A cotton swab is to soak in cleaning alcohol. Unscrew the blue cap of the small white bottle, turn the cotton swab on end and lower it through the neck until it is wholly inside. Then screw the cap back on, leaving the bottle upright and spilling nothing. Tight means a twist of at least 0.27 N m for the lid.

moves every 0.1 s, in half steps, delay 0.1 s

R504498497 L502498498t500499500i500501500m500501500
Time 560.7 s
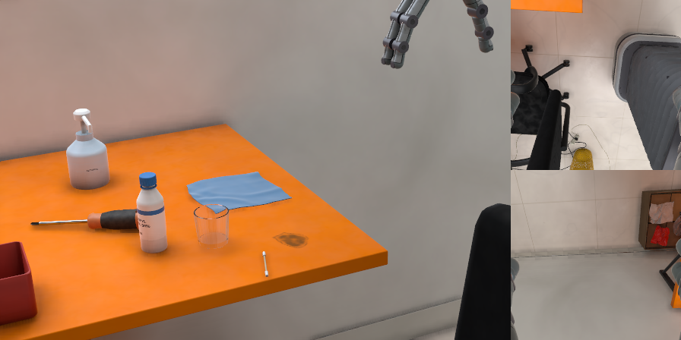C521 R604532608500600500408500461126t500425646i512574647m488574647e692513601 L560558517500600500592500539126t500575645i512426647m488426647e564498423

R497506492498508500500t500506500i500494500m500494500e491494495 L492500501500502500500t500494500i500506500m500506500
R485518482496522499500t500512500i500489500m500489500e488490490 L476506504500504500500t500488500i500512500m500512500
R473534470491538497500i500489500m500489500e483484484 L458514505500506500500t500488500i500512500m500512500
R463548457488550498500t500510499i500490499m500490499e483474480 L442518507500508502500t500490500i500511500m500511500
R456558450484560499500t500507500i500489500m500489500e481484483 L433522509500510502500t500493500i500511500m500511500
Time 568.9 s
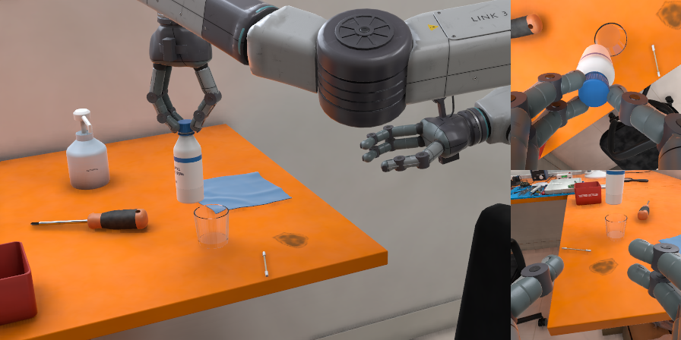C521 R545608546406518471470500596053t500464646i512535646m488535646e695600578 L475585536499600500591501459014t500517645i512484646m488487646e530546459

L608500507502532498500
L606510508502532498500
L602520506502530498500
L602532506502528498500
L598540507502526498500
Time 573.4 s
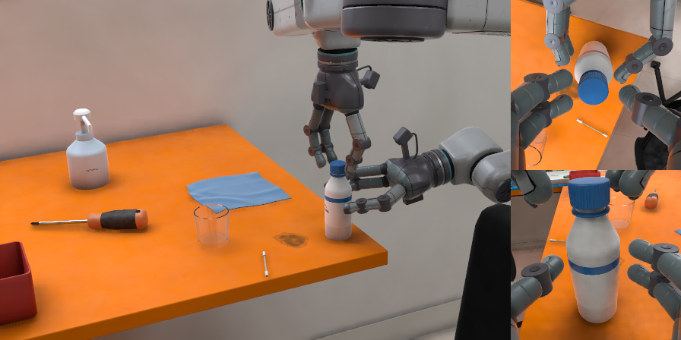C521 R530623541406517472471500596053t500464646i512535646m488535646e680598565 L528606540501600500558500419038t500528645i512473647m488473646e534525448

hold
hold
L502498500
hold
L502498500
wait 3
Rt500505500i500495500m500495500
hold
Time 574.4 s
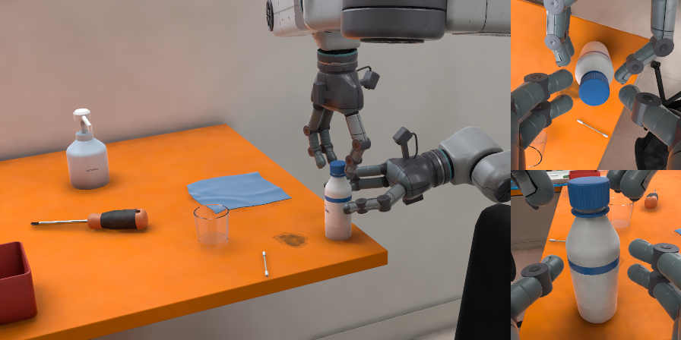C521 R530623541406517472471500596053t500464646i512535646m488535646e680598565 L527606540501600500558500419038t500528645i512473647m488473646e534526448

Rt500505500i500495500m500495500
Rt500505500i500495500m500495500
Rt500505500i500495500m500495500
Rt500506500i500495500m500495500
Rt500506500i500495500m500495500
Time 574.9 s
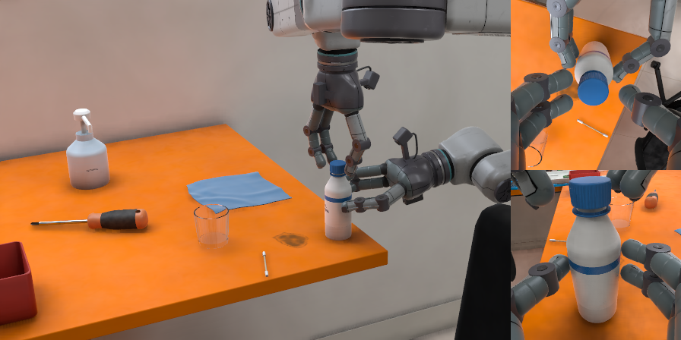C521 R530623541406517472471500596039t500471646i512527647m488527647e680598565 L527606540501600500558500419038t500528645i512473647m488473646e534526448

Rt500505498i500497499m500497499
Rt500515495i500489497m500489497
Rt500524490i500482494m500482494
R502500498t500527489i500479493m500479493
R502506498i500479493m500479493
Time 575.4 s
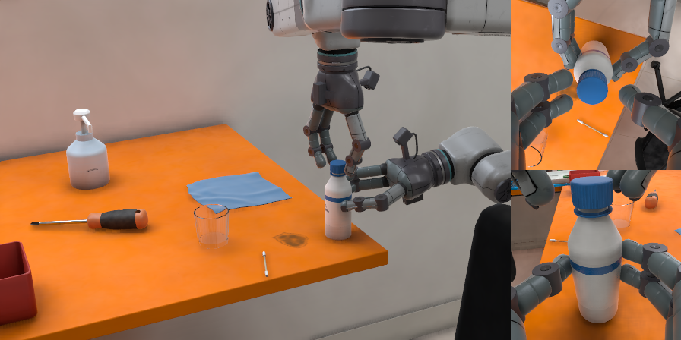C521 R530623541406517472471500596035t500474645i512526646m488526646e680598565 L527606540501600500558500419038t500528645i512473647m488473646e534526448

R504508499
hold
hold
L500500500t500497500i500503500m500502500
Lt500495500i500505500m500504500
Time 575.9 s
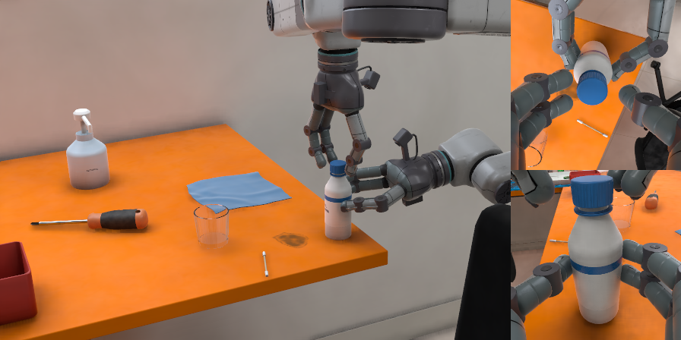C521 R529623541406516471471500596034t500475645i512526646m488526646e679598564 L527606540501600500558500419038t500528645i512473647m488473646e534526448

L500498500i500505500
Lt500495500i500505500m500504500
L502498500t500495500i500505500m500504500
Lt500495500i500505500m500504500
Lt500495500i500505500m500504500
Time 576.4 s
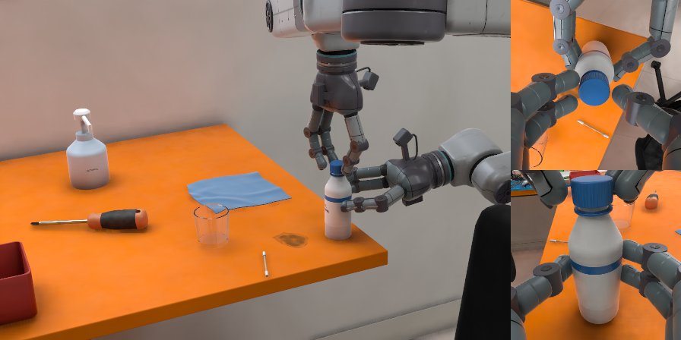C521 R529623541406516471471500596034t500475645i512526646m488526646e679598564 L527607540501600500558500419024t500521645i512480647m488478646e534527448

Lt500495500i500506500m500504500
Lt500501500i500501499m500504500
Li500500499m500504500
Lm500504500
Lm500504501
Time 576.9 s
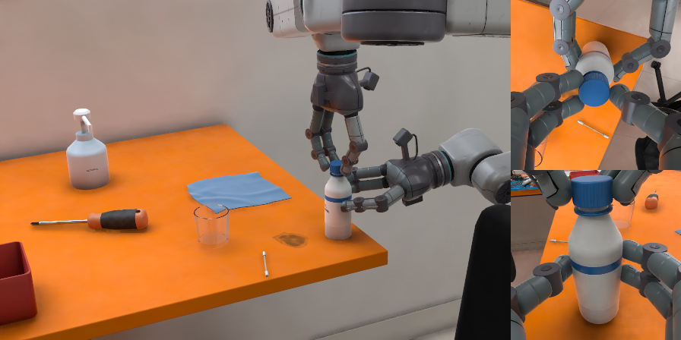C521 R529623541406516471471500596034t500475645i512526646m488526646e679598564 L527607540501600501558500419020t500520646i512481647m488483646e534527448

Lm500505500
Lt500495499i500504499m500503499
Lt500488496i500509497m500507496
Lt500487495i500510497m500508496
Lt500486494i500511496m500510495
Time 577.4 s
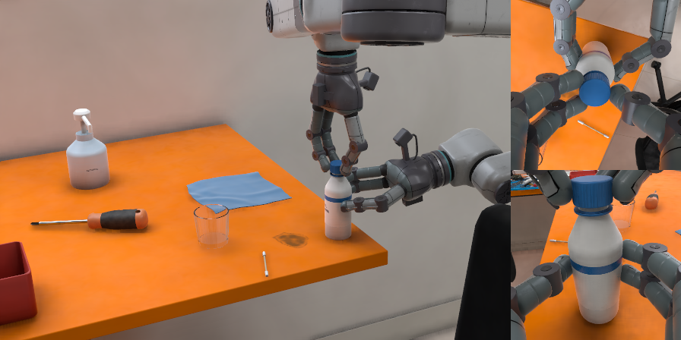C521 R529623541406516471471500596034t500475645i512526646m488526646e679598564 L527607540501600500558500419016t500518645i512482646m488486646e534527448

Lt500484493i500513495m500512495
Lt500484493i500514495
Lt500483493i500515495m500512495
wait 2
L502494500
hold
L502494500
hold
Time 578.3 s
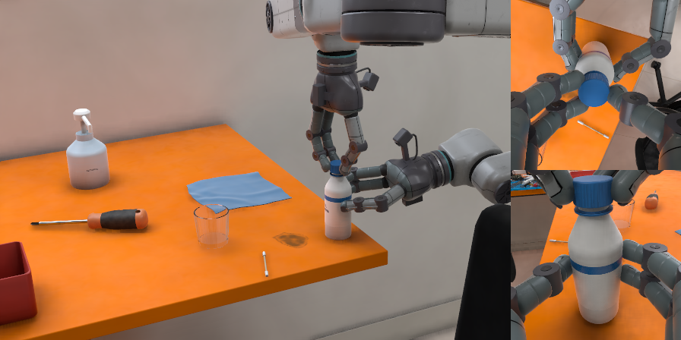C521 R529623541406516471471500596034t500475645i512526646m488526646e679598564 L527607540501600500558500419015t500517645i512483646m488487646e534527448

hold
L502498500
L500502502500496500500
L500502502500468500500
L500500500498440500500t500482492i500515494
L502500498498426500500t500479491i500517493m500514495
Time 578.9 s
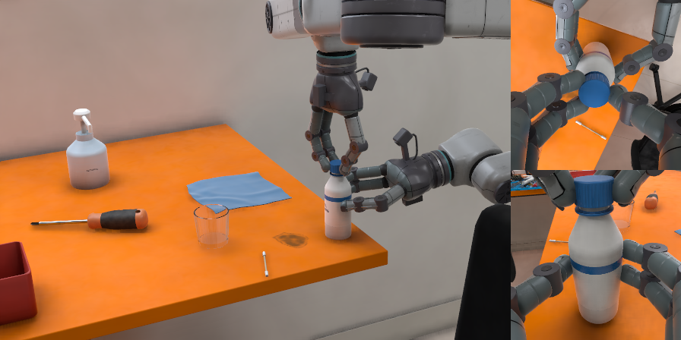C521 R529623541406516472471500596034t500475645i512526646m488526646e679597564 L527607540501600501570500429015t500517645i512484646m488487645e533528449

L502500498500422500500t500477489i500518492m500516494
Rt500523492i500477492m500477492 L502500498500420502500t500476488i500519492m500517493
L504500499500418502500t500476488i500521491m500513494
L502498500500418500500m500511495
L502498500500420500500
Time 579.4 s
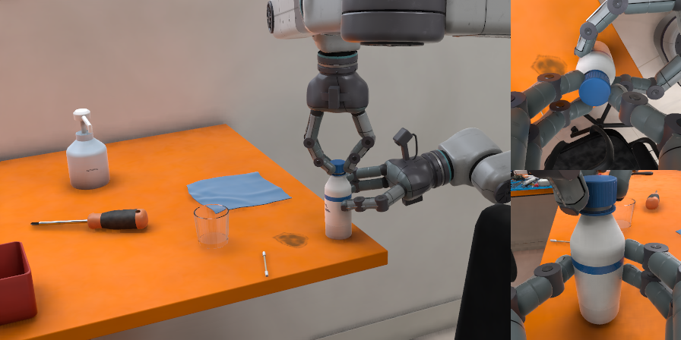C521 R530623541406516471470500595034t500476644i512527647m488527647e679597565 L528607540500600501600500491013t500517645i512483646m488490645e534527449

L504494499500436500500
L504490501500452502500i500523490m500505498
Ri500474490m500475491 L502490502500472502500t500480490i500525489m500505497
L502490502
hold
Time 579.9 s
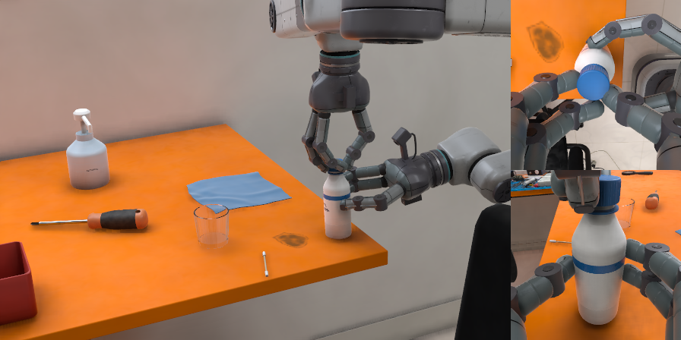C521 R529623542406516471470501595034t500477644i512528647m488527647e679597565 L528607540500600500595500533005t500513643i512480647m488501640e534526449

hold
Lt500486493i500520492m500501500
Lt500495498i500507498m500500501
Lt500501500i500499500m500499500
Lt500501500i500499500m500498500
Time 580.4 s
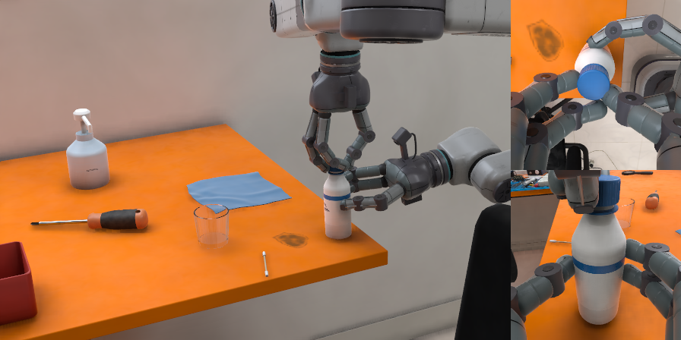C521 R529623542406516471470501596034t500477644i512528647m488527647e679597565 L528607540500600500595500533006t500514644i512480647m488502640e534526449

Lt500501500i500498500m500497500
Lt500501499i500498499m500497500
Lt500505499i500495499m500490502
Lt500512500i500491499m500475505
Lt500513501i500493500m500468507
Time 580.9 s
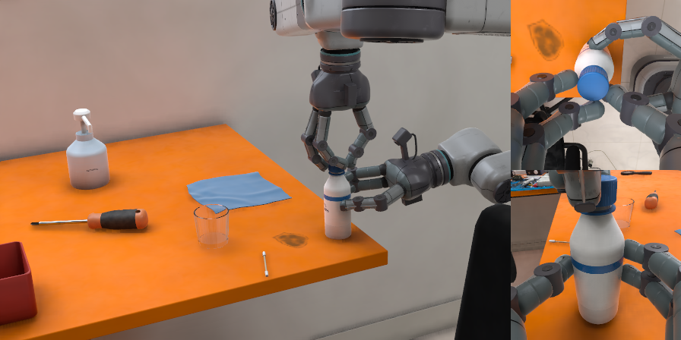C521 R529623541406516471471500596034t500475645i512527646m488526646e679597565 L528606540500600500594500534015t500519644i512476646m488498639e534526449

R506508497 Lt500508501i500498500m500465507
Ri500477492m500478492 Lm500472504
Lm500496501
Lm500507500
Lm500511500
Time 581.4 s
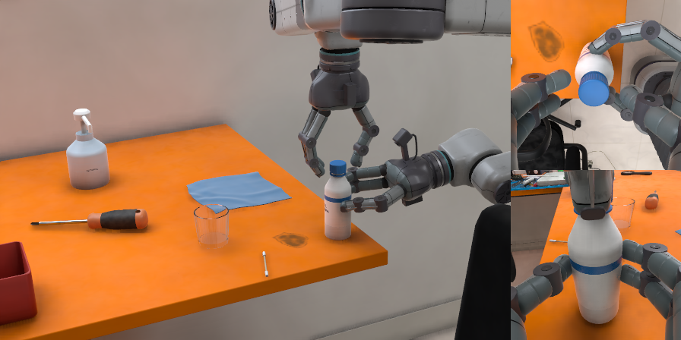C521 R529623541406516471471500596034t500474645i512526646m488526646e679598564 L528606541500600501594500533044t500529645i512472646m488463647e534526449

hold
hold
hold
hold
hold
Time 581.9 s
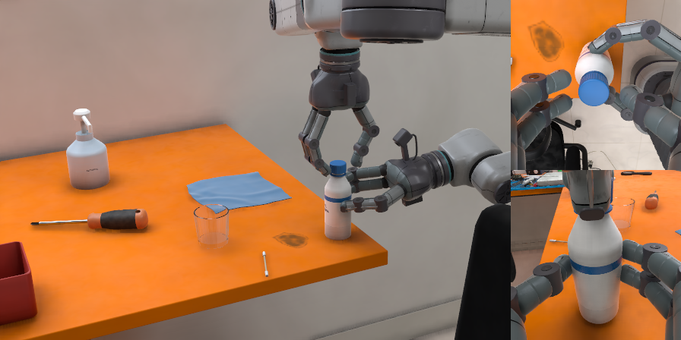C521 R529623541406516471471500596034t500474645i512526646m488526646e679598564 L528606540500600500594500533040t500529645i512472646m488472647e534526449

hold
L502498498
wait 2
L502498500
hold
L502498500500506500500t500498501i500502500m500501500
L502498498500536500500t500497500i500503500m500504499
L502498498500568500500t500499500i500502500m500501500
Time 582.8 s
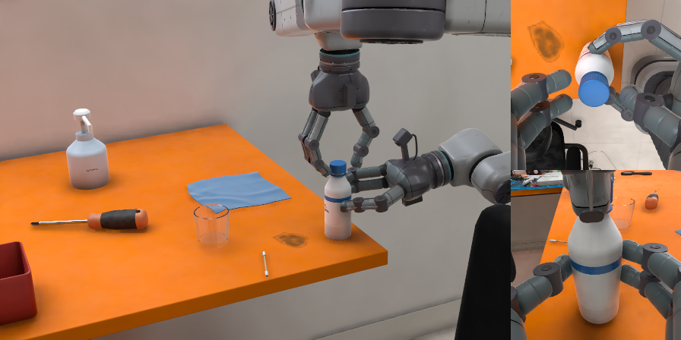C521 R529623541406516471471500596034t500474645i512526646m488526646e679598564 L528606541500600500596500529038t500528645i512473646m488473647e534526449

L502496498500586500500t500496499i500503499m500504499
L500496498500588500500t500501500i500500501m500499500
L500496498500588500500t500501500i500499500
L500498498500586498500
L500498498500590498500
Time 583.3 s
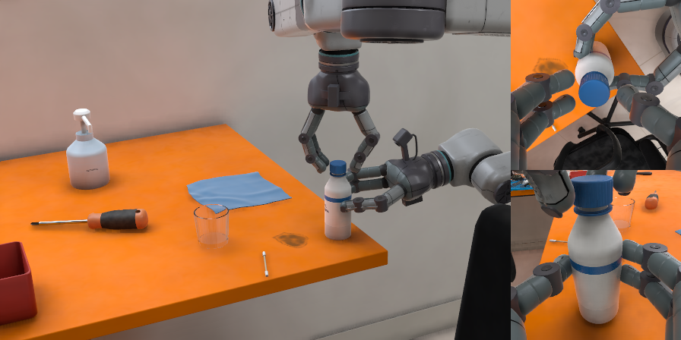C521 R529623541406516471471500596034t500474645i512526646m488526646e679598564 L528606540500600500589500454036t500527645i512474647m488474646e534526449

L500496500500582500500
L500496500500550500500
L502496500500518500500
L502498498
hold
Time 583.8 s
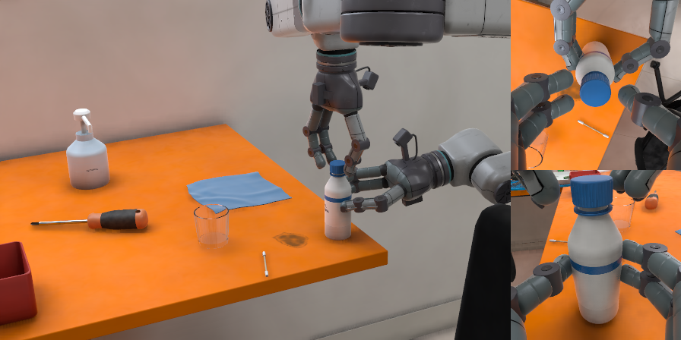C521 R529623541406516471471500596034t500474645i512526646m488526646e679598564 L527606540501600500558500419037t500527645i512474646m488474646e533527449

Lt500498500i500502500m500502500
Lt500496500i500504500m500504500
L504496497
Lt500496500i500504500m500504500
L502496498t500496500i500504500m500504500
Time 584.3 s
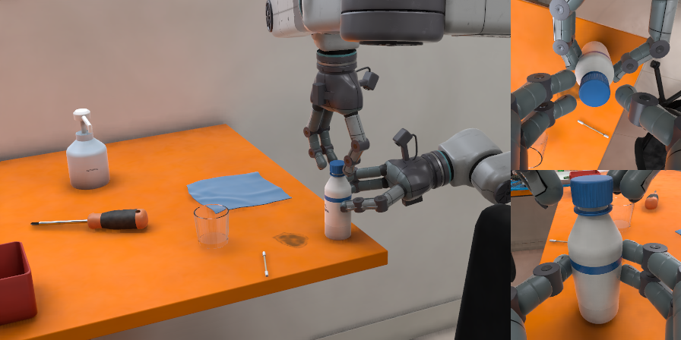C521 R529623541406516471471500596034t500474645i512526646m488526646e679598564 L527606540501600500558499419030t500524645i512477646m488477646e534526449

Li500504500m500504500
Lt500496500i500504500m500504500
Lt500496500i500504500m500504500
Li500504500m500504500
Lt500501500i500499500m500504500
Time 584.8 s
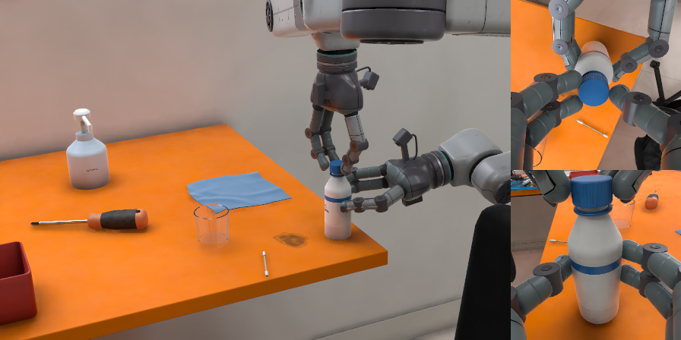C521 R529623541406516471471500596034t500474645i512526646m488526646e679598564 L527606540501600500558500419020t500519645i512481647m488483646e534526449

Lm500504500
Lt500496499i500504499m500502499
Lt500486495i500512496m500509496
Lt500484494i500513496m500510496
Lt500484493i500513495m500512495
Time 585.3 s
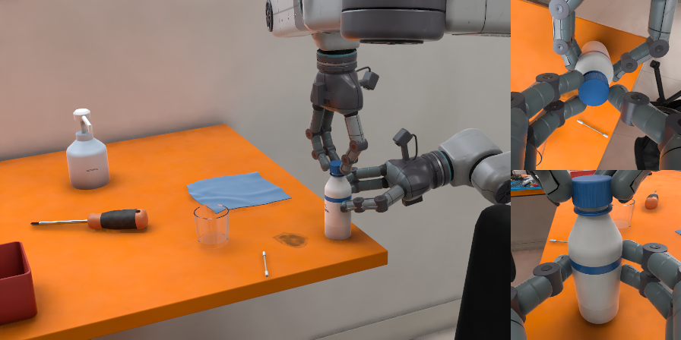C521 R529623541406516471471500596034t500474645i512526646m488526646e679598564 L527606540501600500558499419016t500517645i512482646m488485646e534526449

Lt500484493i500514495m500512495
Lt500484493i500515495
hold
hold
L500500500
L498504500
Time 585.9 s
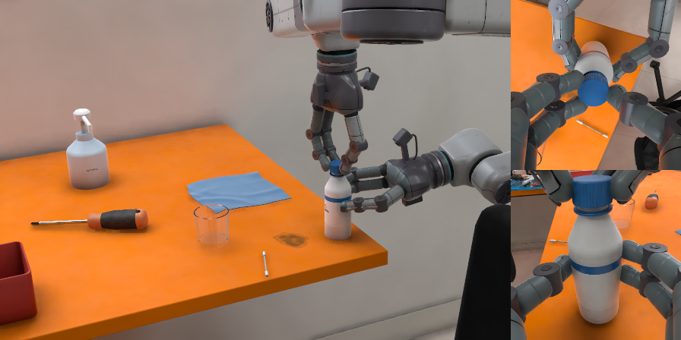C521 R529623541406516471471500596034t500474645i512526646m488526646e679598564 L527607540501600500558500419015t500517644i512483646m488486645e534527449

L498504500500488500500
L500504500500474500500t500481492i500516494m500512496
L502502500500466502500t500478490i500517493m500514495
L502502498500468502500t500476488i500519492m500516494
L500502498500480500500
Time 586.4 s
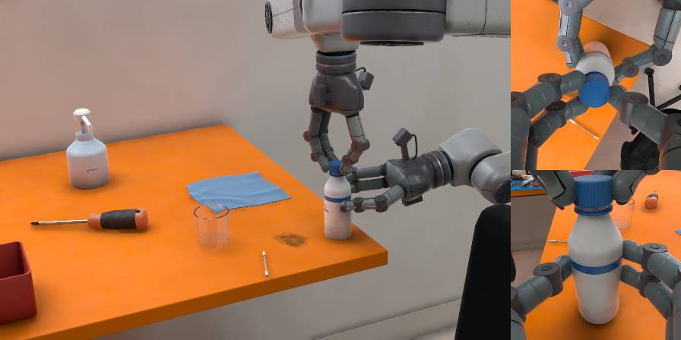C521 R529623541406516471471500596034t500474645i512526646m488526646e679597564 L527607540500600500572500430014t500517644i512484646m488487645e534526449

L500502498
hold
hold
L500502498500476500500
L502502498500456500500e498514500
